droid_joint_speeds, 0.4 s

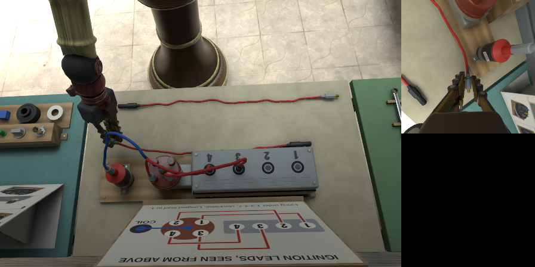R joints 28 45 33 66 -3 16 -73, 694 -357 90, 27 -16 -95, 69 -65 31, 17. Torso joints 438. Camera 1055 -133 882, -34 4 -94, 31 95 -7

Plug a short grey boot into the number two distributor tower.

[-0.07, -0.29, 0.22, 0.27, 0.28, -0.62, 0.35, 1.00, 0.000]
